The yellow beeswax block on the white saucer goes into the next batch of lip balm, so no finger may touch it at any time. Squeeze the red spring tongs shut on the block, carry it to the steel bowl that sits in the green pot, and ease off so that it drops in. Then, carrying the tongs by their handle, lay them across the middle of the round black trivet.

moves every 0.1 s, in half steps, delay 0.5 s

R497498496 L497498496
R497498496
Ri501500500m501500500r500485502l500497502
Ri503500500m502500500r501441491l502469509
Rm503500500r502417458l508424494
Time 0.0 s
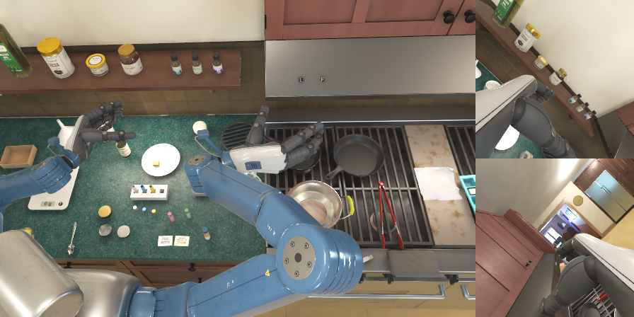C557 R529704409556502583582485445136t521485675i530648677m506649678r482650673l460647646e530661300 L399735441588517545547487413136t521515675i530352677m506351678r482350673l460353646e269784394

Ri502501500r503433425l510416454
Rr502471438l507449436
Rr501495473l501488452
Rr501500497l500501483
Ri501499500r500501495l501501493
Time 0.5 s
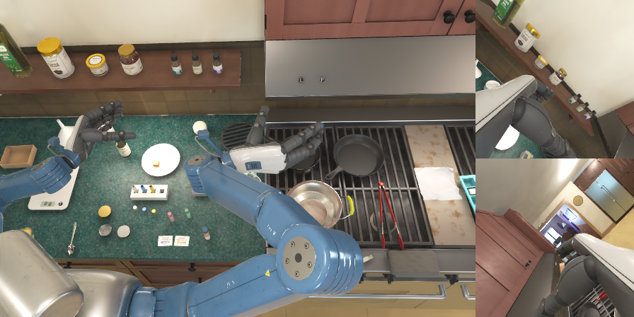C557 R529704409556502583582485445136t521485675i533648677m508649678r483585659l463605654e530661300 L399735441588517545547486413136t521515675i530352677m506351678r482350673l460353646e269784394

R509500493503500504500t500504501i501496501m500496500l501501496
R526504486506502513500t500507501i500494500m500493500
R545508477510504523500t500509501i500495499m500490500r500500499e526526462
R560512468513506530500t500510500i500494498m500490500e522522444
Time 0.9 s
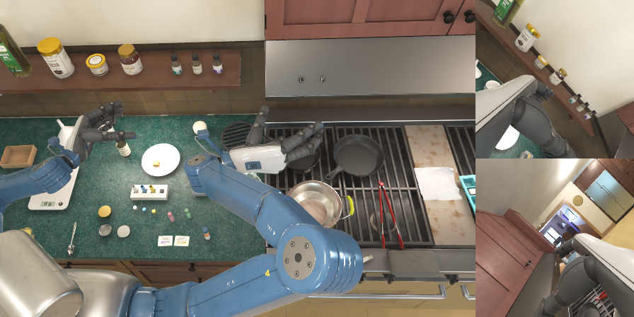C557 R529704409556503583582485445136t521484675i533648677m509649678r486556599l469554589e530661300 L399735441588517545547486413136t521515675i530352677m506351678r482350673l460353646e269784394

R567516465513506532500t500510500i500493499m500490500e531534439
R566520466513506534500t500510500i500491500m500490500e525532437
R566522466513508534500t500510500i500490500m500489500e519532438
R566520466515510534500t500511500i500490500m500489500e526546443
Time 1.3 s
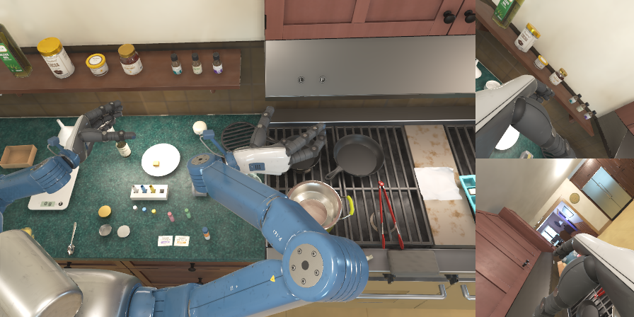C557 R535706407557505582582494443127t522492676i533638679m509642678r486557594l470555585e535665294 L399735441588517545547486413136t521515675i530352677m506351678r482350673l460353646e269784394

R564522466515510534500t500511500i500490500m500489500e536560448
R564526466513510534500t500511500i500490500m500490500e535564452
R564528466513510534500t500510500i500495500m500495500e529562455
R562528468515510534500t500503500i500495500m500495500e524558456
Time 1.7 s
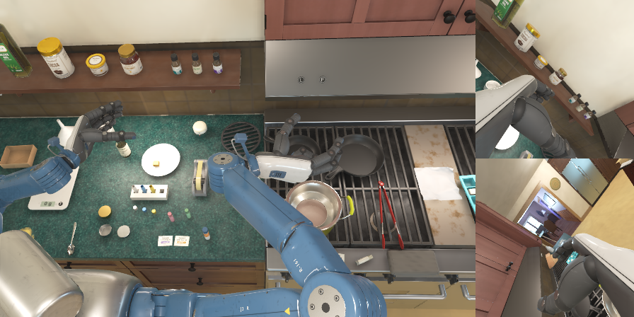C557 R550711400558510581578521441101t522505677i533627678m509628678r486557594l470555585e540673279 L399735441588517545547487413136t521515675i530352677m506351678r482350673l460353646e268784393

R560528468515512532500t500502500i500496500m500496500e518550461
R558530467515512532500i500498500m500498500r500500499l500500499e512544462 L496498499
R556532469515512534500t500507500i500497500m500497500r500500497l500500497
R556532469515512534500t500502500i500499500m500499500r501500500l501500500
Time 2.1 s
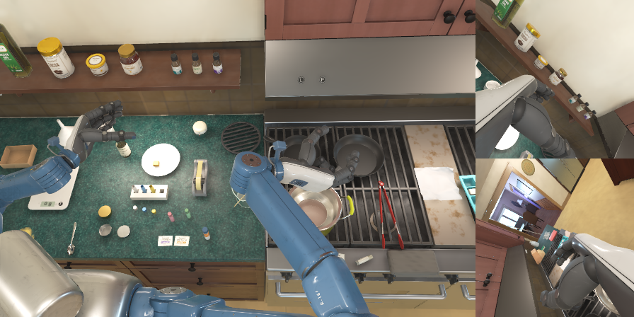C557 R564718394560516579566546441075t522519677i533615678m509615678r486557594l470555585e547687266 L399735441588517545547486413136t521515675i530352677m506351678r482350673l460353646e268785393

R556534471513512532500t500503500i500497500m500497500r501500500l501500500
R554536471513514532500t500498500i501500500m500501500r500500502l500500502
R552538472513514532500m500501500l500500501
R551538474513514532500i500501500
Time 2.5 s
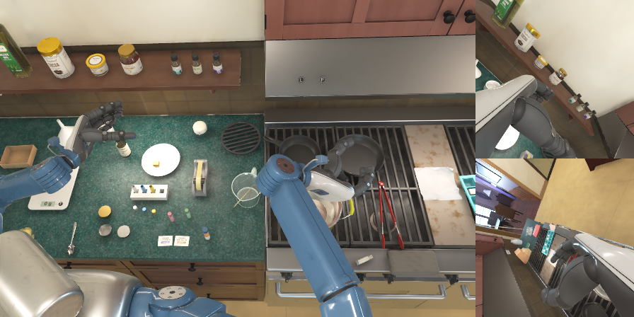C557 R577725388561521576548568444069t522522677i533612678m509612678r486557593l469556584e550697255 L399735441588517545547486413136t521515675i530352677m506351678r482350673l460353646e268784393

R551538474513514532500
R549540476513514532500
R547542479513516530500
R545544479511516531500
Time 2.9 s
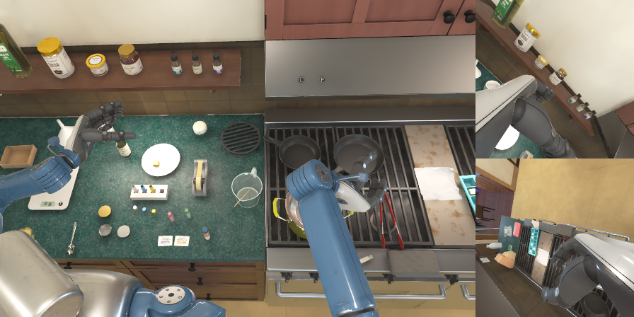C557 R589734383562528573524582449067t522523677i534610678m509611678r486557594l470555585e550704248 L399735441588517545547486413136t521515675i530352677m506351678r482350673l460353646e268784393

R544546481511516531500
R542546483511516533500
R540548486509518533500
R541548488507518531500
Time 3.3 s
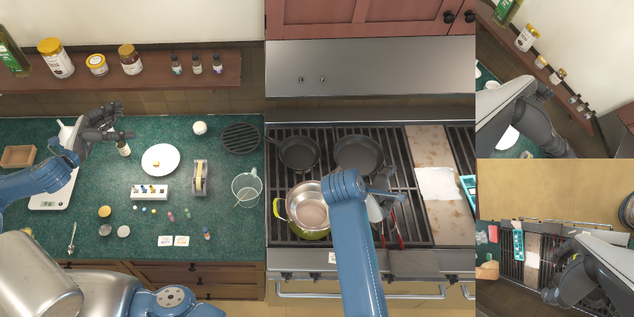C557 R600744378563535570498590457068t522522677i534611678m509611678r486557594l470555585e550710244 L399735441588517545547486413136t521515675i530352677m506351678r482350673l460353646e268784393

R537550492507518531500
R535552493507520531500
R534552495507520529500
R532552499505520530500e521530533
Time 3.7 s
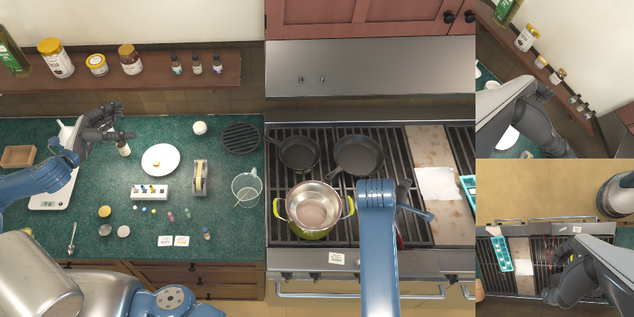C557 R610756375562545565471589466068t522522677i534611678m509611678r486557594l470555585e552715244 L399735441588517545547486413136t521515675i530352677m506351678r482350673l460353646e268784393

R529552502503520530500
R525554506501520530500
R524554510499520531500
R522556513499522531500
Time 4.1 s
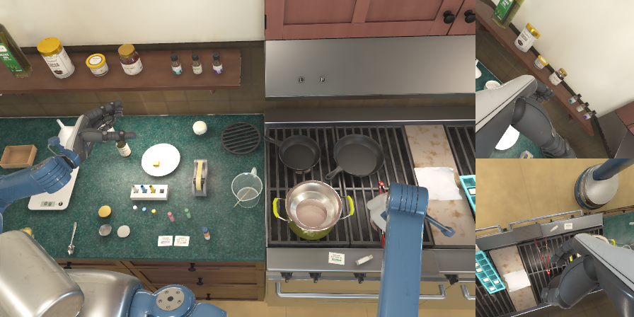C557 R618768373559556559446581476068t522522677i534611678m509611678r486557594l470555585e555719248 L399735441588517545547486413136t521515675i530352677m506351678r482350673l460353646e268784393

R519554517496522529500
R513554520494520529500
R510554527494520529500
R509554529492522530500
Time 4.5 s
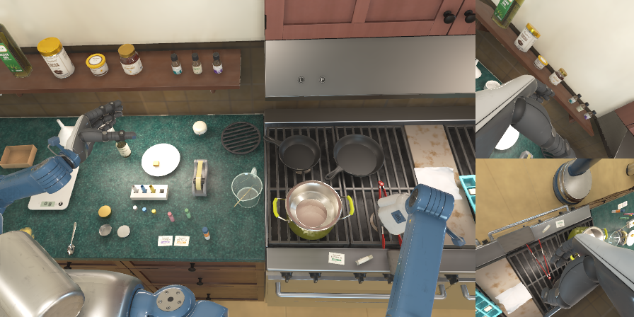C557 R624781375552569551426566487068t522522677i534611678m509611678r486557594l470555585e559724257 L399735441588517545547486413136t521515675i530352677m506351678r482350673l460353646e268785393

R507554533490520530500
R504554538490518528500
R500554542488520528500
R497554543486520528500
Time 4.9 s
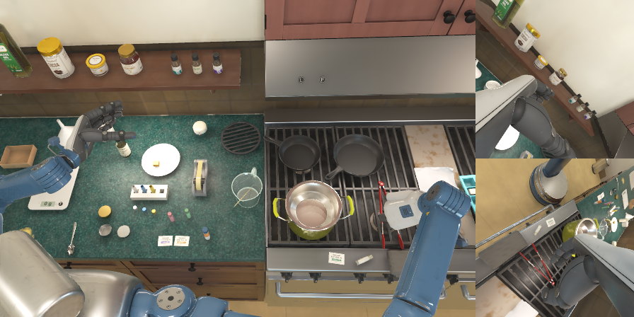C557 R627794379542581540412547498068t522522677i534611678m509611678r486557594l470555585e564731270 L399735441588517545547486413136t521515675i530352677m506351678r482350673l460353646e268785393

R493554546486516526500
R491554544485514523500
R488552542487514518500e478546631
R489550534488510514500e469530624
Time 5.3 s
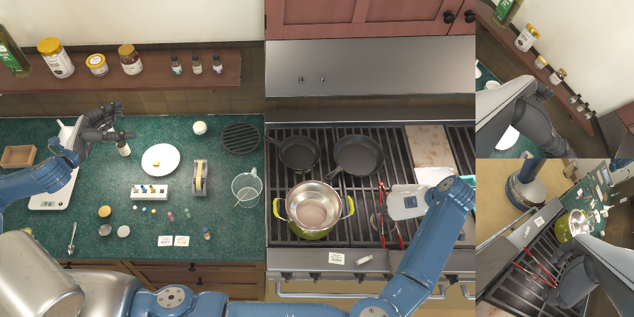C557 R628806387526592529404525508068t522522677i534611678m509611678r486557594l470555585e568742290 L399735441588517545547486413136t521515675i530352677m506351678r482350673l460353646e268785393

R489542522491506507500e472524608
R493520509e482516566
R496502499498502498500e490502530
hold
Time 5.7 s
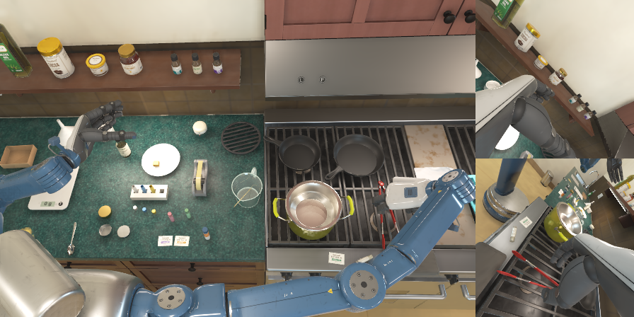C557 R626819396510598517402506518068t522522677i534611678m509611678r486557594l470555585e565754317 L399735442588517545547486413136t521515675i530352677m506351678r482350673l460353646e268784393

R495494495
hold
hold
R495498497
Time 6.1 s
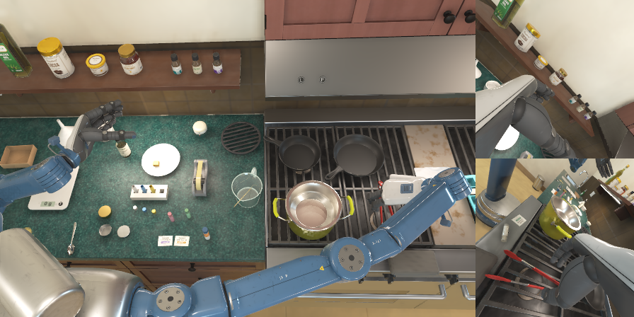C557 R625825399505599513402502521068t522522677i534611678m509611678r486557594l470555585e562757329 L399735442588517545547486413136t521515675i530352677m506351678r482350673l460353646e268784393

Rt500499500i500501500
R493510495t500496500i500504500m500504500
R491530493
R493544493t500497500
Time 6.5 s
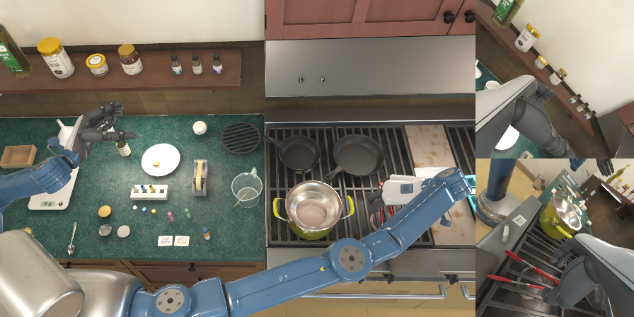C557 R625824399506599513402503521068t522522677i534611678m509611678r486557594l470555585e562757328 L399735441588517545547486413136t521515675i530352677m506351678r482350673l460353646e268784393

R493550493
R493546495
R493538495
R493520495
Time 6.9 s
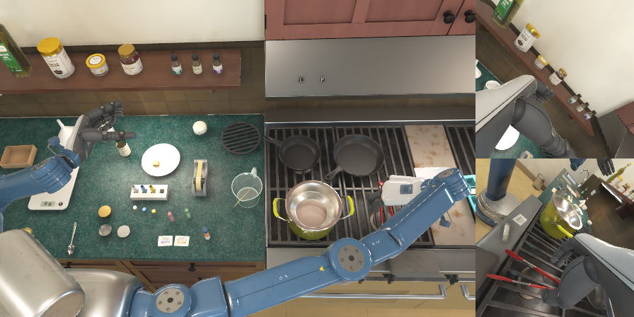C557 R625828399506599513402503521074t521519677i534614678m509615678r486557594l470555585e562758328 L399735441588517545547486413136t521515675i530352677m506351678r482350673l460353646e268784393

hold
R493496495
Rt500502500i500499500m500499500
Rt500505500i500496500m500496500
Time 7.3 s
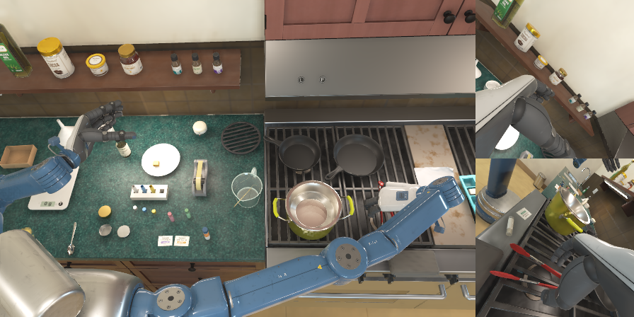C557 R625838399506599513402503521075t521518677i534615678m509615678r486557594l470555585e560763331 L399735441588517545547486413136t521515675i530352677m506351678r482350673l460353646e268784393

Rt500508500i500492500m500492500
Rt500510500i500490500m500490500
Rt500499500i500490500m500490500
Ri500490500m500490500
Rt500504499i500500499m500499499r500500499
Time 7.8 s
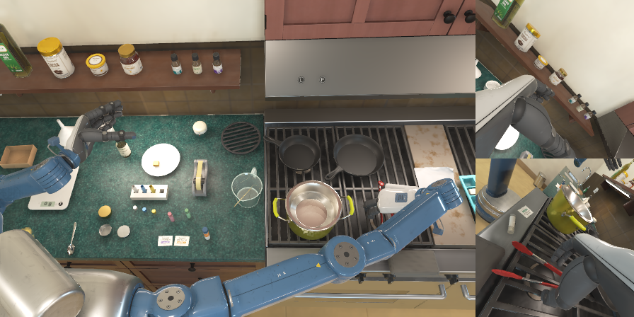C557 R625840399506599513402503521074t521519677i533613678m509615678r486557594l470555585e560763332 L399735441588517545547486413136t521515675i530352677m506351678r482350673l460353646e268784393

Rt501511499i500500499m500498498r500501496l500500497
R495498497500500500500t501516498i499498499m500496497r500500496l501500496
Rr500500496l501501496
Rm500494499r500500496l501501496
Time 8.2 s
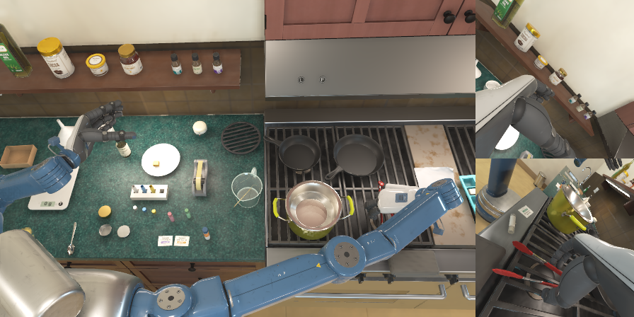C557 R625839399506599513402503521062t521521677i534603678m509605679r486557594l470555585e560763332 L399735441588517545547486413136t521515675i530352677m506351678r482350673l460353646e268784393

Rr500500496
R491496495r500501496l501501497
Rr500501496l500501497
hold
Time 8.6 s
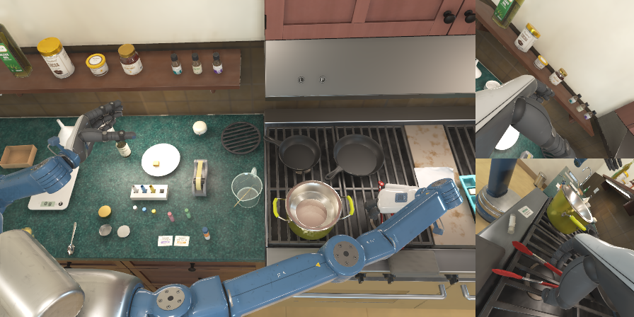C557 R625839399506599513402503520061t521522676i533602677m509606678r486557590l470556581e559763334 L399735441588517545547487413136t521515675i530352677m506351678r482350673l460353646e268784393

Rt501512499i500499500m499496499r499500499
Rt501506500i500505501m500502500r499499503l501499502
Rt501500500i500510501m500506500r500499506l500499505
Rt501498500i500510500m500508500
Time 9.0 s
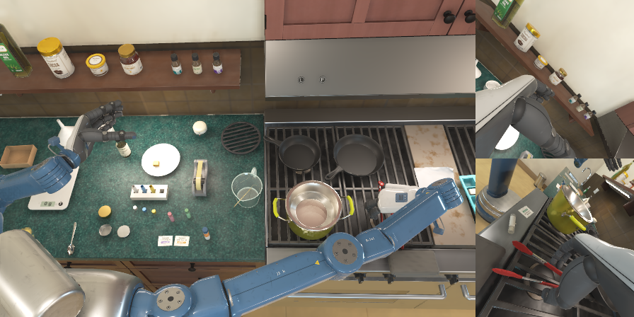C557 R625839399506599513402503520061t521522676i533602677m509606678r486558585l470557577e559763334 L399735441588517545547486413136t521515675i530352677m506351678r482350673l460353646e268785393

hold
Rm500502500r500500503l500500502
R493496495l500500502
Rr500500503l500500502
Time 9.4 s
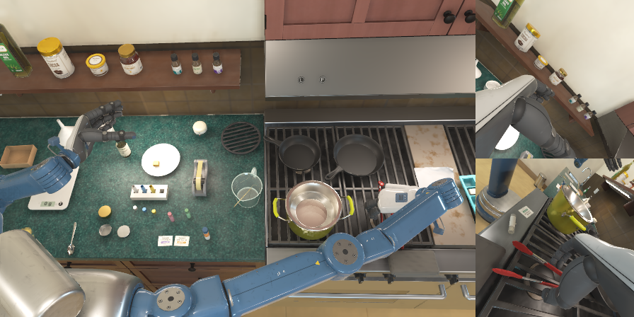C557 R625839399506599513402503520065t521522677i533607678m509608678r486557587l470557578e559763334 L399735441588517545547486413136t521515675i530352677m506351678r482350673l460353646e268785393

R491492495r500500502l501500502
R491488495
R491488493500498500500l501499501
R487492494500494500500t500501500m500499500l500499501 L495498497
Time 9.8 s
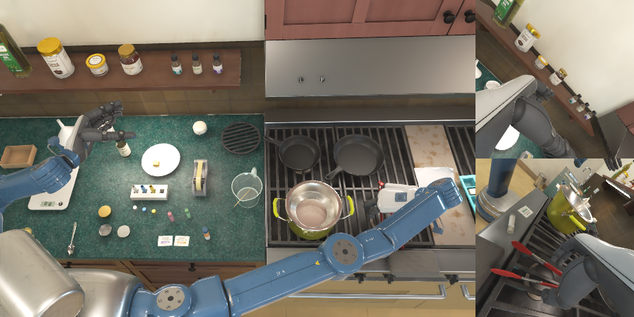C557 R625840399506599513402503520072t522520677i533613678m509613678r486557591l469556582e559763334 L399735441588517545547486413136t521515675i530352677m506351678r482350673l460353646e268785393

R483496497500494500500t500504500i500496500m500495500
R483498497500494498500t500508500i500493500m500492500
Rt500510500i500490500m500490500
R489496496502498500500t500499500i500489500m500490500
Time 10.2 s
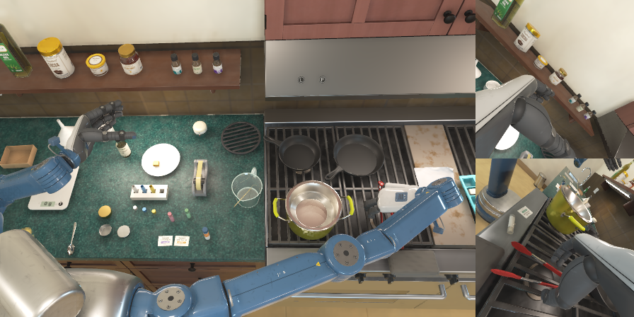C557 R625838399506599513402503520072t522520677i533613678m509613678r486557593l470556584e560763333 L399735441588517545547487413136t521515675i530352677m506351678r482350673l460353646e268785393

R493496495i500489500m500490500
Ri500490500m500495500
Ri500496500m500494500
Rt500503500i500501500m500499500
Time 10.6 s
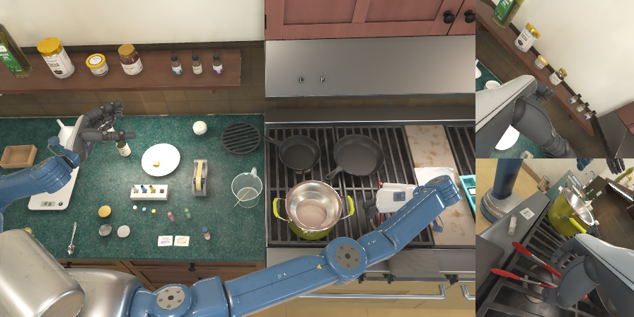C557 R623839399506599513401504516058t522526677i533606678m509605678r486557593l469555584e561763329 L399735441588517545547486413136t521515675i530352677m506351678r482350673l460353646e268785393

Rt500508499i500499500m500497499r500500499l501500499
Rt500513499i500496499m500496498r500500496l501501496
Rt501514498i500493499m500493498
Rr500500496l501501496
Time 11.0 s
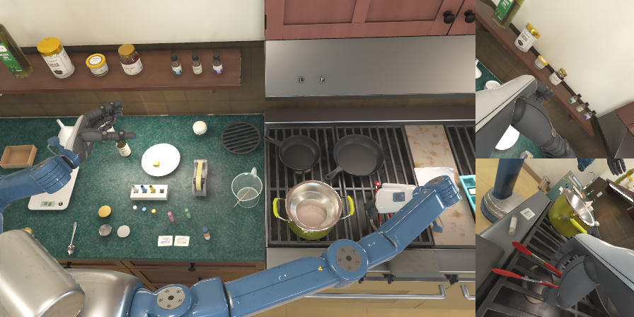C557 R623839399506599513401504515051t522522677i533593678m509595678r486557593l469555584e561763329 L399735441588517545547486413136t521515675i530352677m506351678r482350673l460353646e268785393

Rt500510499i499494499m499492498r500500496l501501497
R493496495500500500500i499495499m499493498r500500496l501501497
Rt499507499i499494499m500493499r499501496l500501497
R493486497t500508499i500494499m500493499r499501496l500501497
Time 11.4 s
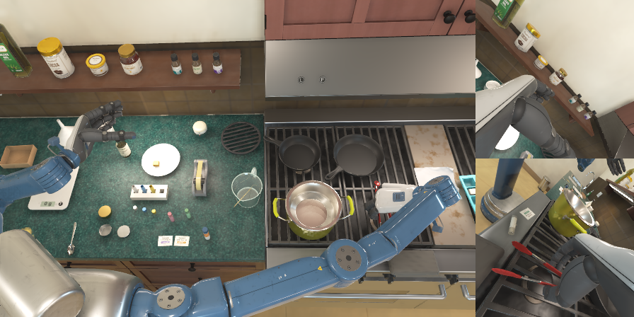C557 R623839399506599513401504515039t522531676i533591677m509592677r486557590l470556581e561763329 L399735441588517545547486413136t521515675i530352677m506351678r482350673l460353646e268785393

R495468495t500509499i500493499r500501496l500501497
R495448493t500509499m500492498r500501497l500501497
R494432489m500495499r500502497l500501497
R494428487t499503499m500497500
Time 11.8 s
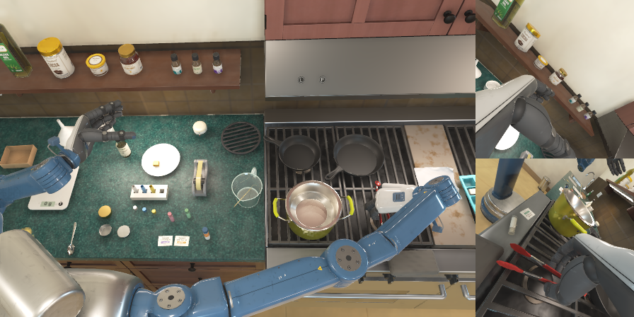C557 R623839399505599513401503515032t522535676i533588677m509588677r486557585l470557577e561763329 L399735441588517545547486413136t521515675i530352677m506351678r482350673l460353646e268785393

R494438485t499501500i500499500r499502499l500500499
R494458487t499500500m500499500r499501501l501499502
R495480493i500499501r500500503l501499504
Rt500501500i500499501m500499500r500499505l501498505
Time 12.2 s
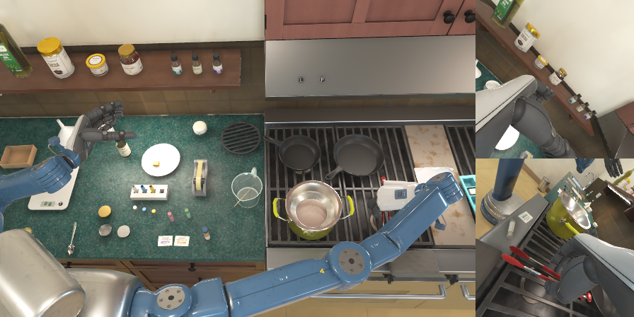C557 R623830398506599513401504515022t522540676i533583677m509583677r486558581l469559573e563759325 L399735441588517545547486413136t521515675i530352677m506351678r482350673l460353646e268785393

Ri500499500r500499505l501498504
Rt500502500r500499504l501499504
Ri500499499m500499499r500499504
R495494495t500502499l500500503
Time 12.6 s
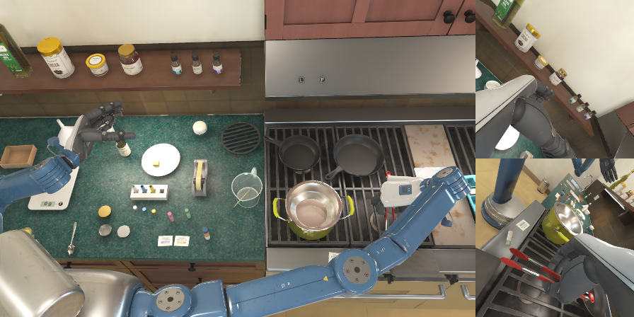C557 R622821396506599513401504515026t521536676i533584678m509584678r486560582l469558574e564756320 L399735441588517545547486413136t521515675i530352677m506351678r482350673l460353646e268785393

R493492493r500500503
R493492493r500500502l500499502
R493492493
Rt501504500
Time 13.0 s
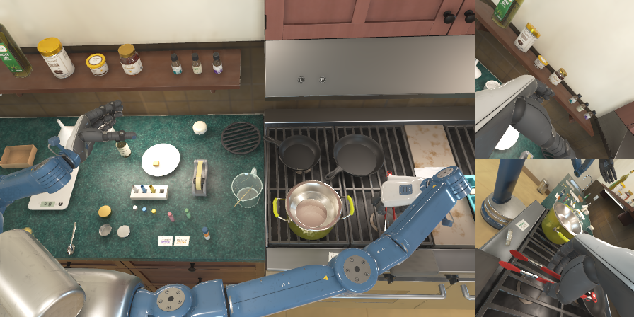C557 R623821396505599513401503515029t521534677i534585678m509585678r486558588l470557580e564756321 L399735441588517545547486413136t521515675i530352677m506351678r482350673l460353646e268785393

Rr500500501
Rl501500501
R495492497
R491476491
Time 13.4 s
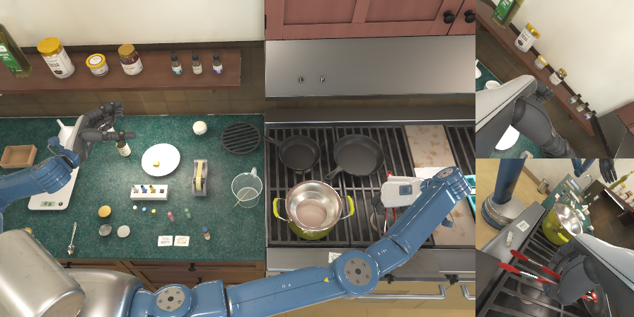C557 R622821396506599513401504515031t521533677i534585678m509585678r486558591l469556582e565755319 L399735441588517545547486413136t521515675i530352677m506351678r482350673l460353646e268785393

R484454486502500502500
R465432483507498503500
R443420485509498505500
R425420489509498507500
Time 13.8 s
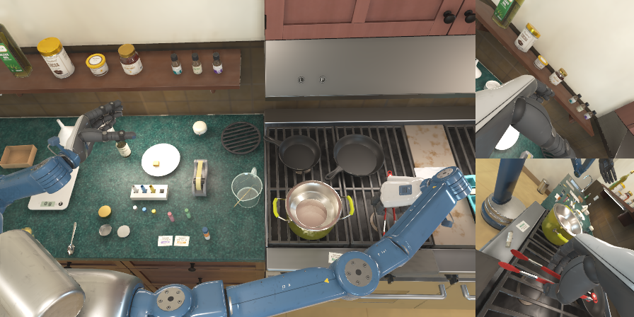C557 R622820396505599513401503515031t522533677i534586678m509585678r486558592l470556583e565755318 L399735441588517545547486413136t521515675i530352677m506351678r482350673l460353646e268785393

R414424495510498511500
R407432502510498513500
R406438506512498512500
R402446509510498513500
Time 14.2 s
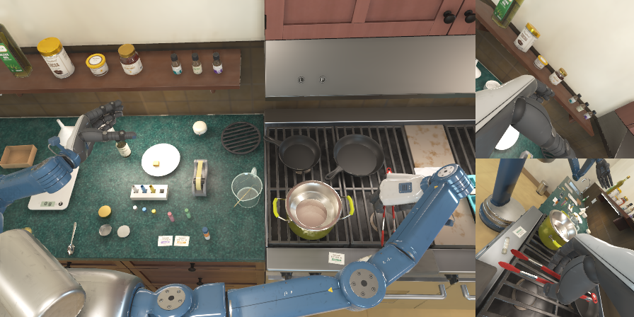C557 R615809393504599516401502515031t522533677i534586678m509585678r486558592l470556583e567749305 L399735441588517545547486413136t521515675i530352677m506351678r482350673l460353646e268785393

R400450509510498513500e499490466
R399452512510498513500
R397454514510498511500
R396460518510498511500
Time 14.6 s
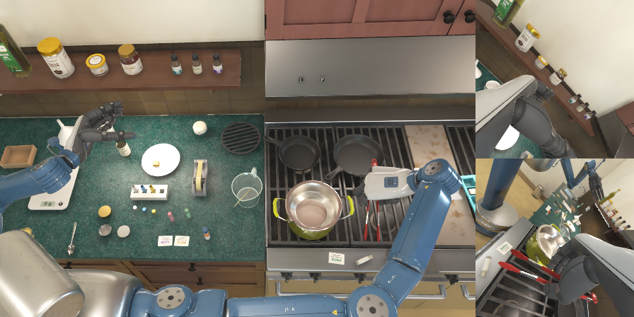C557 R596795394499597522401496513031t522533677i534586678m509585678r486558592l470556583e567741290 L399735441588517545547486413136t521515675i530352677m506351678r482350673l460353646e268785393

R396462520510498511500
R396464522508496511500
R394468524508496511500
R393472527508498511500
